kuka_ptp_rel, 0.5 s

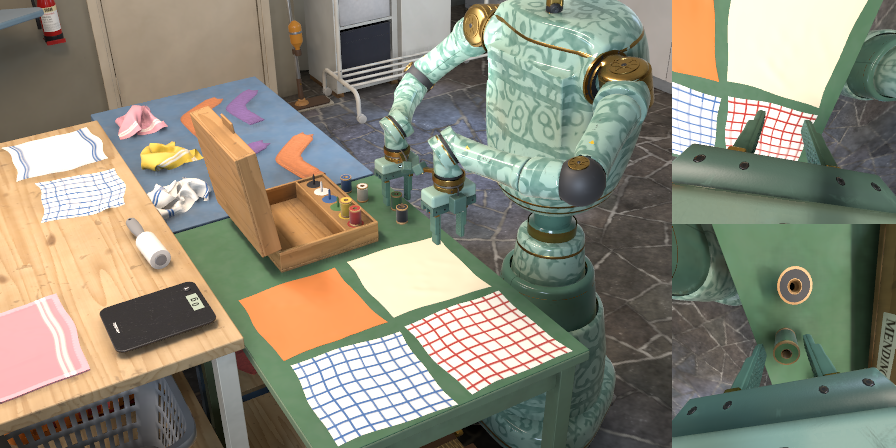R joints 15 52 -42 123 78 -108 -5, 312 -263 830, 2 1 -100, 100 0 2, 53. L joints 80 38 -87 111 111 -108 18, 418 142 969, -1 0 -100, -100 -1 1, 51. Torso joints 380. Base. Camera 1296 1447 1966, -36 -77 -52, -89 45 -5

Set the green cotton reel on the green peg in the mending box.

R: PTP_REL {A1 -0.37, A2 0.01, A3 -0.13, A4 0.21, A5 -0.98, A6 0.38, A7 0.03}
R: GRIP(23.6)
